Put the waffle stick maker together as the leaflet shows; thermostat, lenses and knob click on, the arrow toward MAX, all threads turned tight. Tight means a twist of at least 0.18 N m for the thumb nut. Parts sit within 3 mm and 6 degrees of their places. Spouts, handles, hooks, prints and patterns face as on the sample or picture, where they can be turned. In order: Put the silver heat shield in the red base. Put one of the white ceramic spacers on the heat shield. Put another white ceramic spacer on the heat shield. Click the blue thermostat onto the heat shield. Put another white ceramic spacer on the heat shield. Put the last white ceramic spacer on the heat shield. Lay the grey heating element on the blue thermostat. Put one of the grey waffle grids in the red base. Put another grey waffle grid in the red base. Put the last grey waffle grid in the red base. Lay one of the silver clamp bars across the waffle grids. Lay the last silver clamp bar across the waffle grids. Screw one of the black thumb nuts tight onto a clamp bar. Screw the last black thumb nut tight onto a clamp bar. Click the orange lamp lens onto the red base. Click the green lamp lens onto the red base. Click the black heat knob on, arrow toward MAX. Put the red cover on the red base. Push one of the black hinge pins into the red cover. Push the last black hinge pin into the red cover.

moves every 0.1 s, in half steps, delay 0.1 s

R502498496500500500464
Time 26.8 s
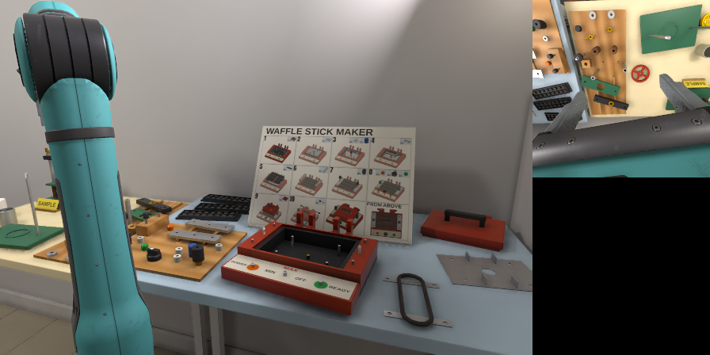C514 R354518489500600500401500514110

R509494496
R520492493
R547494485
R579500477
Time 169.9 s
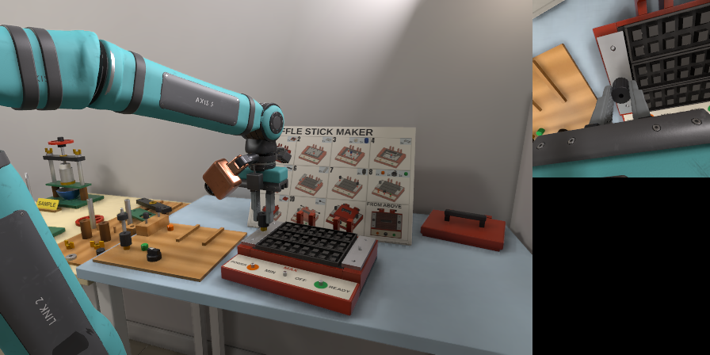C514 R496574436500600500588500452024

R498498499500458500509
R497498501500420500500
R497496501502384501500
R498498499502366501500
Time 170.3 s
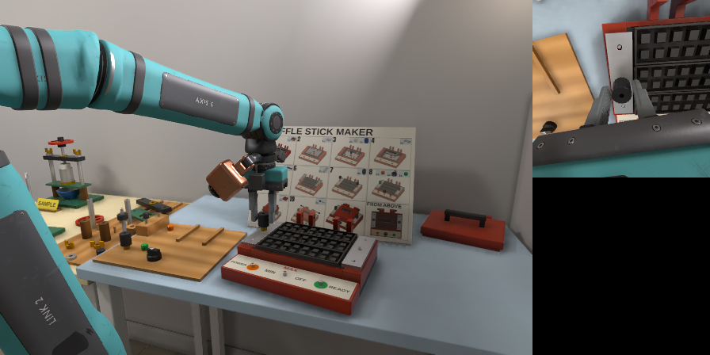C514 R495574436500600500599500483033

R499498497500356500500
R499498497501350498500
R500498500501348498500
R500498500501348498500
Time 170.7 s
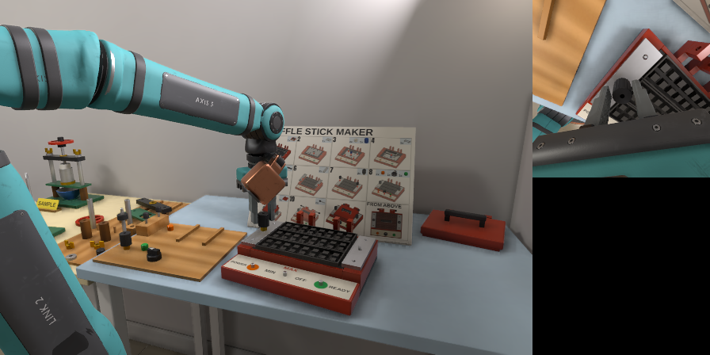C514 R495574436499600500580500560033

R500498500501348498500
R499498497501350498500
R499498497501350498500
R499498497500350500500
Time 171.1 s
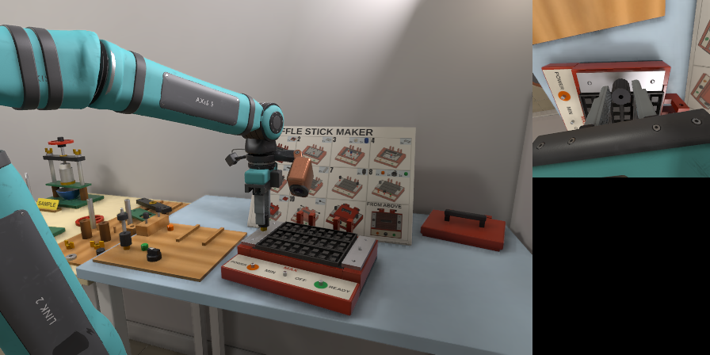C514 R495574436500600500509500600033

R499498497500348500500
R499498497502348501500
R499498497503348499500
R499498497503350499500
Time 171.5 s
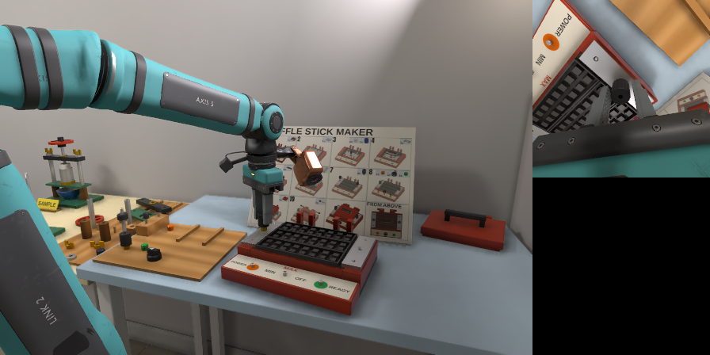C514 R495574436499600500440500580033

R498498499503350499500
R500498500500350500500
R501498498500348500500
R501498498500348500500
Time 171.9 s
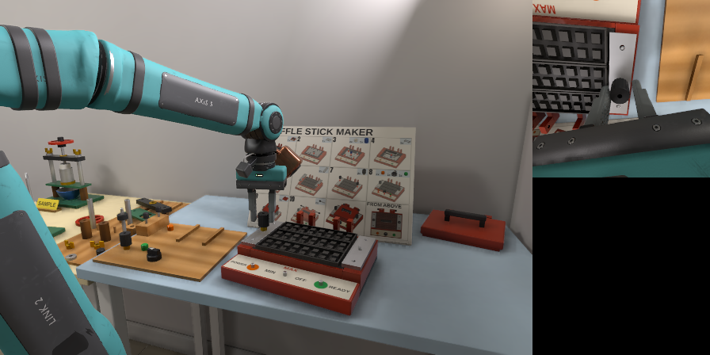C514 R495574436500600500400500499033

R499498497502348501500
R499498497502350501500
R499498497500350500500
R499498497500350500500
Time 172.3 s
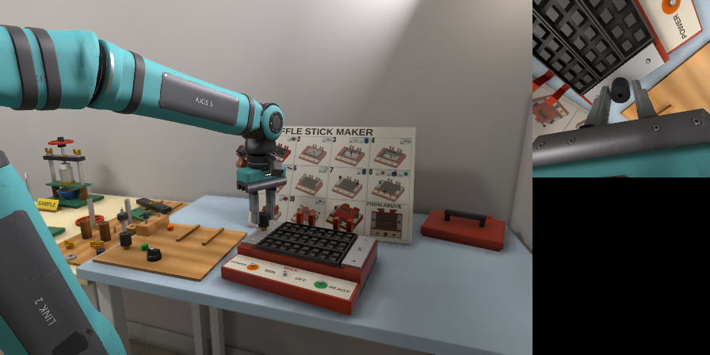C514 R495574436500600500433500425033

R498498499500348500500
R500498500500348500500
R500498500500348500500
R501498498500350500488
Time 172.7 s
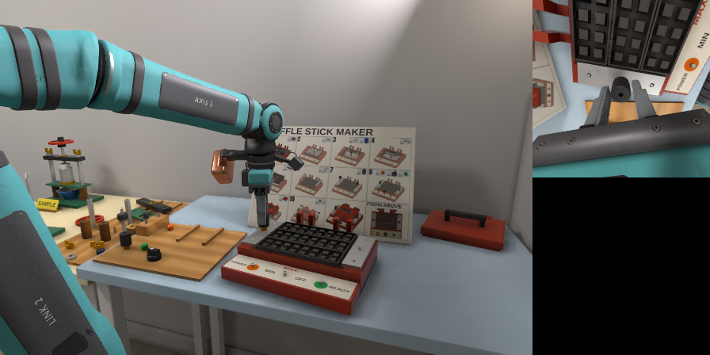C514 R495573436500600500511500401033

R499498497500408500500
R498498499500496500500
R498498499500580500500
R498498499499628502500
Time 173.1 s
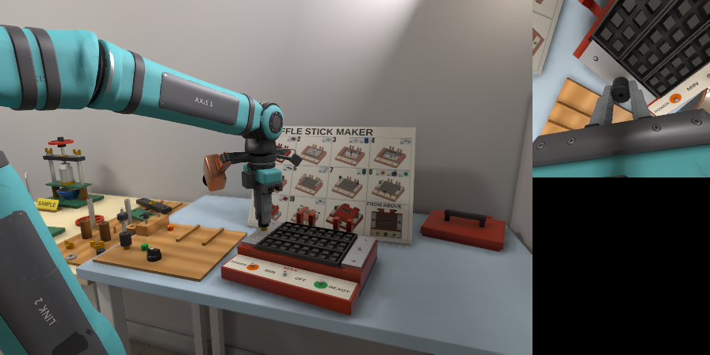C514 R495573436500600500535500406024

R498498499499648502500
R498498499499652502500
R499498497500632500500
R499498497500602500500
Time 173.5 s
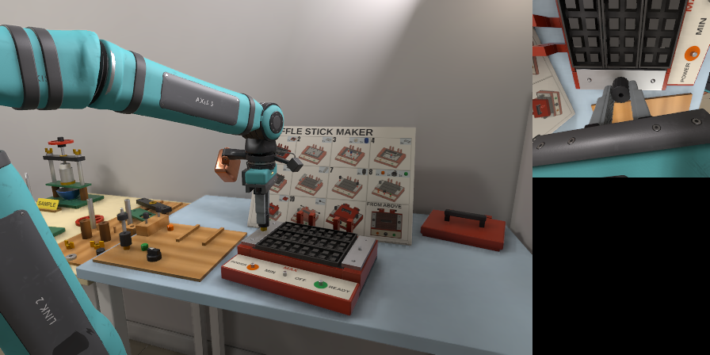C514 R495573436500600500457500410024

R499498497500574500500
R499498497500558500500
R499498497500550500500
R499498497500548500500
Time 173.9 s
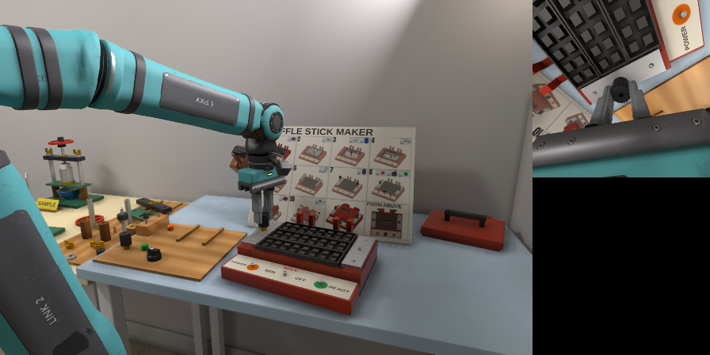C514 R496573436500600500426500433024

R499498497500564500500
R497498496500596500500
R497498496500608500500
R497498496500596500500
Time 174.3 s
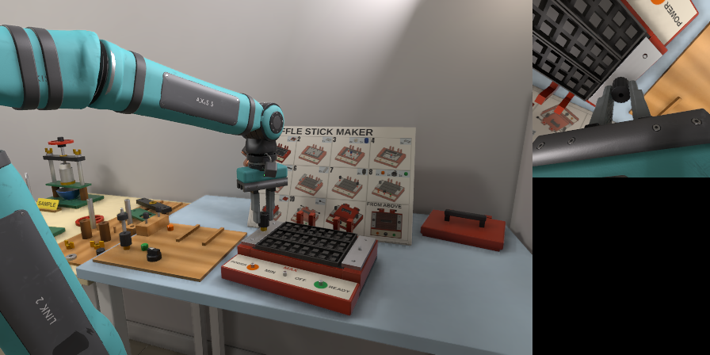C514 R496574436500600500407500463024

R497498496500572500500
R497498496500558500500
R497498496500550500500
R497498496500550500500
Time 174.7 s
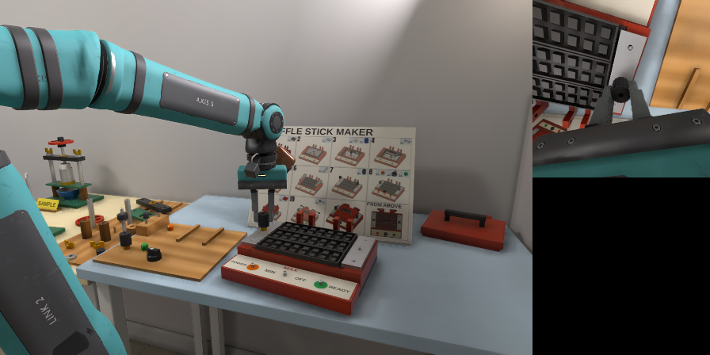C514 R496574437500600500400500505024

R497498496499562502500
R497498496499592502500
R496498495499622502500
R496498495500640500500
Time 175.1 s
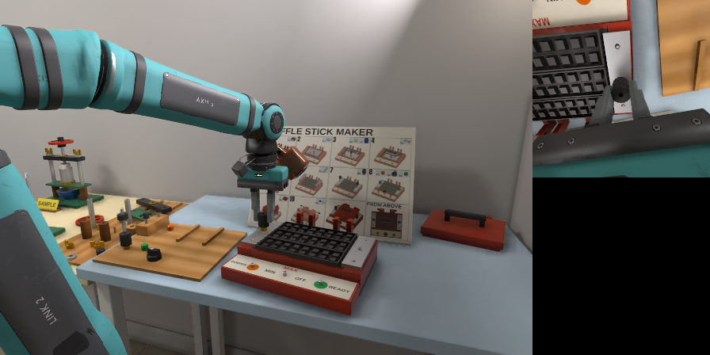C514 R496574436500600500414500551024

R496498495499648502500
R495498497499650502500
R495498497499638502500
R495498497499608502500
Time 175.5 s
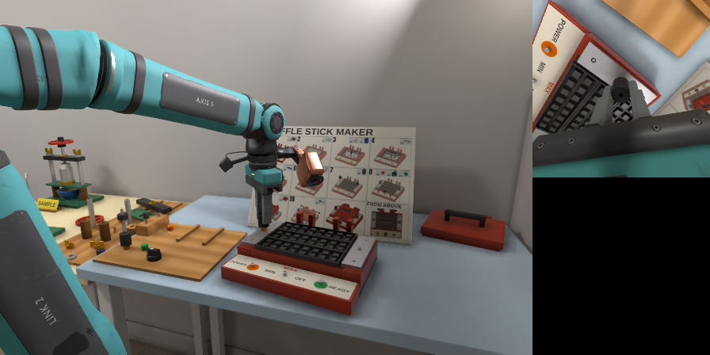C514 R496574436500600501478500597024

R495498497499578502500
R495498497499558502500
R494498499499552502500
R494498499499550502500
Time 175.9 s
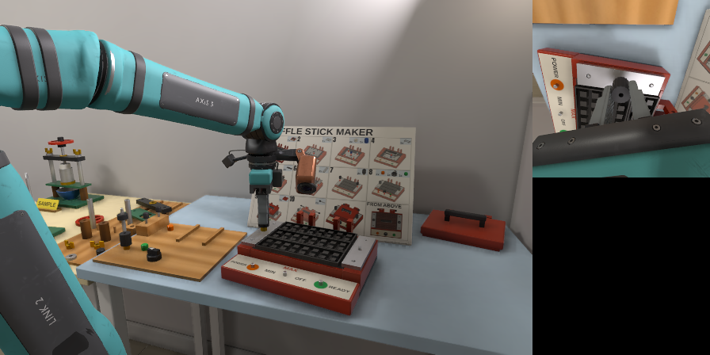C514 R496574436500600500518500598024

R494498499499560502500
R494498499499588502500
R494498499501618503500
R496498500501640503500
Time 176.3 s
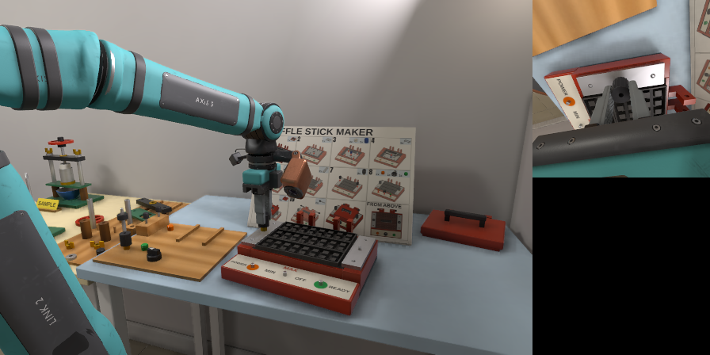C514 R496574436501600500558500582024

R496498500501648503500
R496498500499650502500
R496498500501650503500
R496498500501652503500
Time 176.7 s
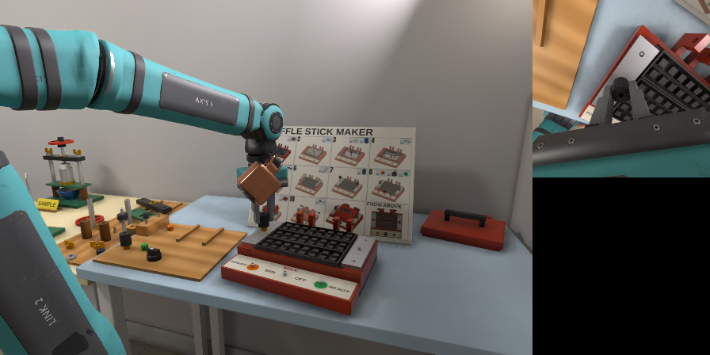C514 R496574436500600500599500514024

R497498501501634503500
R497498501501592503500
hold
hold
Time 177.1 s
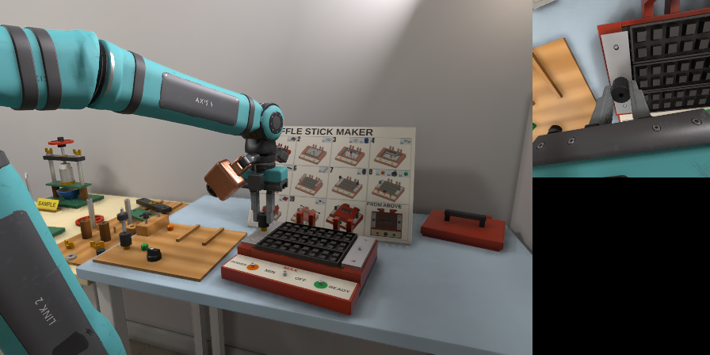C514 R496574436500600500590500456024

hold
hold
R498498499500500500500
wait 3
R499498497500500500500
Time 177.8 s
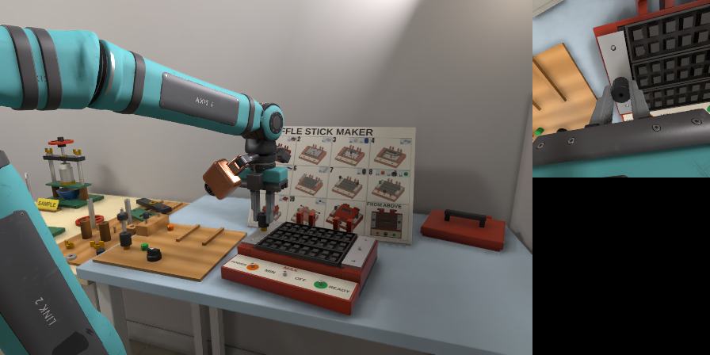C514 R496574436500600500588500453024

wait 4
R498498499500458500509
R497498501502420501500
R497496501502384501500
R500498500500366500500
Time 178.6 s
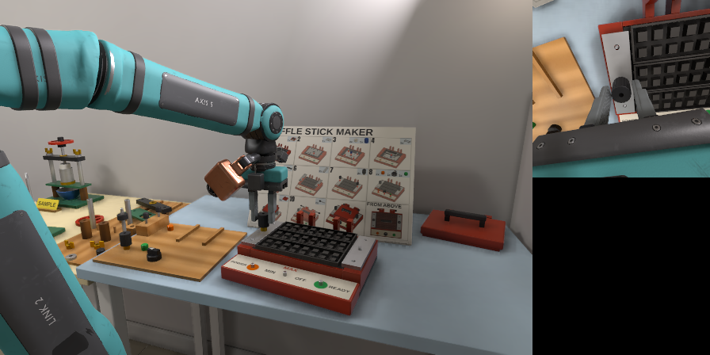C514 R495574436500600500597500476033

R500498500501356498500
R501498498501350498500
R499498497501348498500
R499498497501348498500
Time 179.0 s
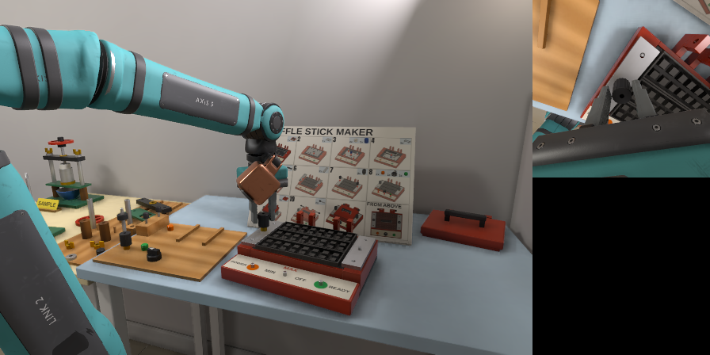C514 R496574436500600500586500552033

R498498499501348498500
R498498499500350500500
R499498497500350500500
R499498497501350498500
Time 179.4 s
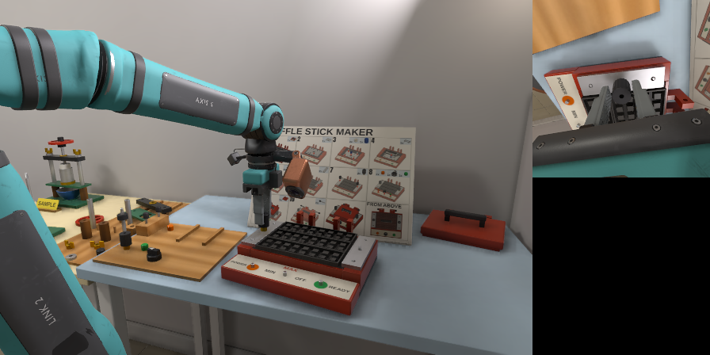C514 R495574436499600500519500598033

R499498497503348499500
R499498497503348499500
R501498498501348498500
R501498498501350498500
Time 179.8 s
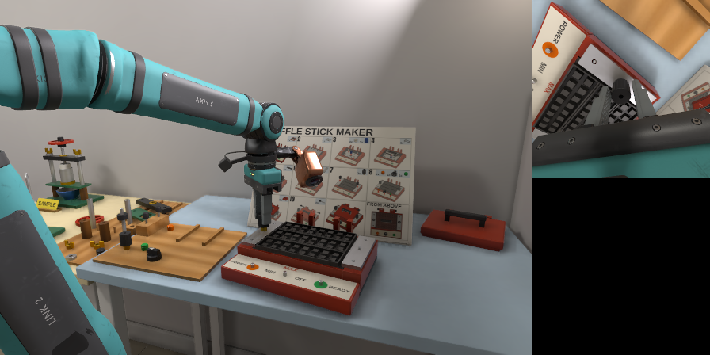C514 R495574436500600500440500580033

R498498499500350500500
R498498499500350500500
R498498499502348501500
R501498498502348501500
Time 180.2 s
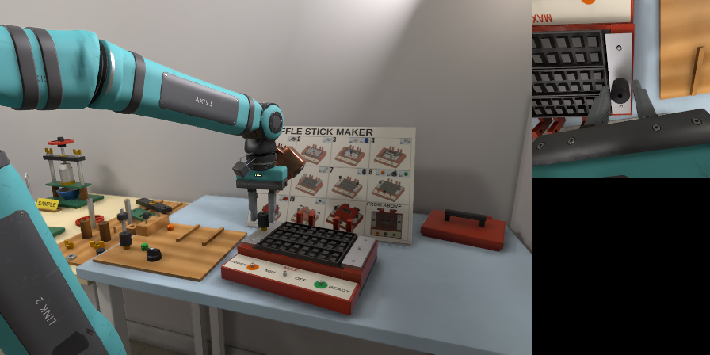C514 R495574436500600500400500509033

R499498497502348501500
R501498498500350500500
R499498497500350500500
R501498498500350500500
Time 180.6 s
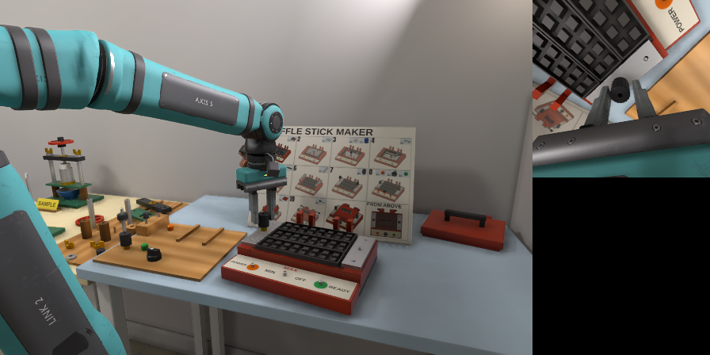C514 R495574436500600500420500440033

R499498497500348500500
R499498497500348500500
R498498499500348500500
R500498500500350500485
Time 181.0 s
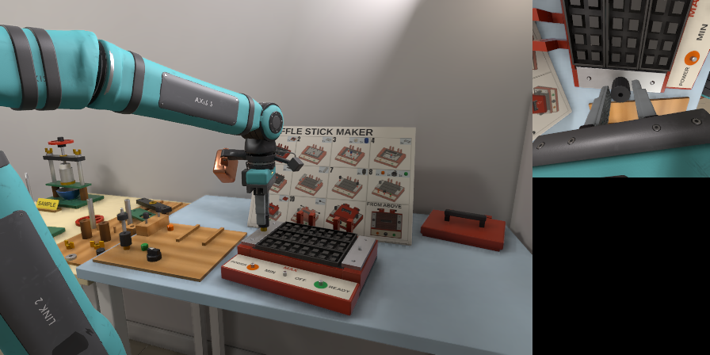C514 R495573436500600500491500400033

R500498500500406500500
R500498500500496500500
R500498500499580502500
R500498500499630502493
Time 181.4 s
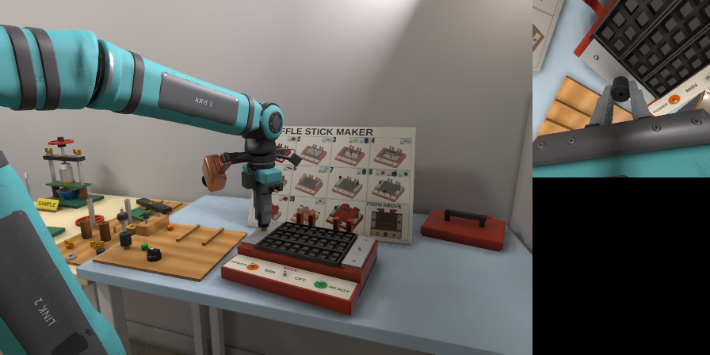C514 R495573436500600500543500410024

R500498500499648502504
R501498498500652500500
R501498498500634500500
R499498497500602500500
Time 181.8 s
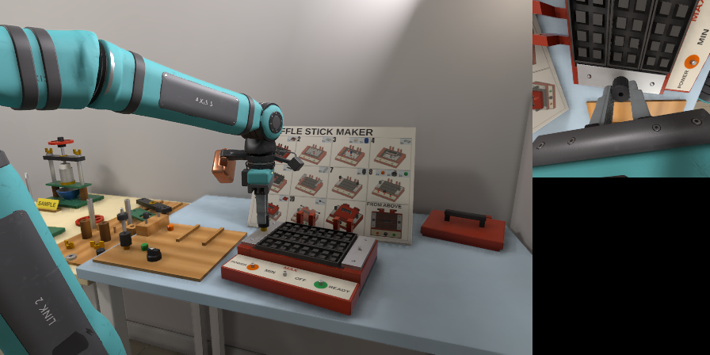C514 R495573436500600500466500406024

R499498497500574500500
R499498497500558500500
R500498496500552500500
R500498496500550500500
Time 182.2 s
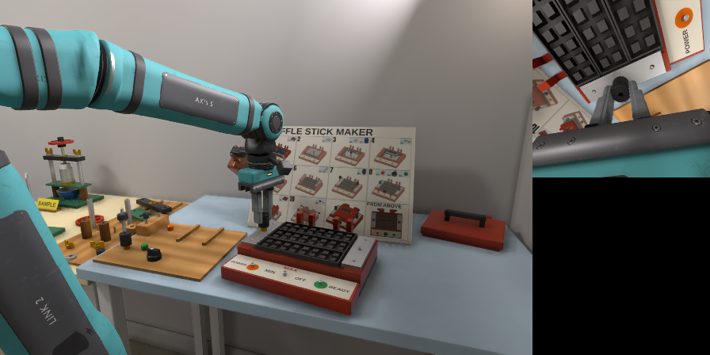C514 R495573437500600500429500429024

R500498496500566500500
R500498496499596502500
R498498495499624502500
R498498495499642502500
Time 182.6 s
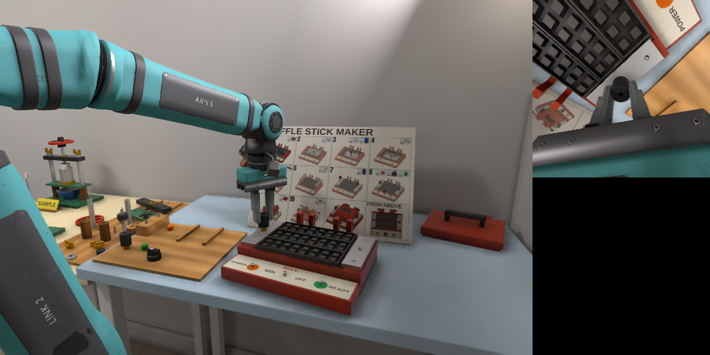C514 R496574437500600500407500463024

R498498495499632502500
R498498495499604502500
R496498495500576500500
R496498495500558500500
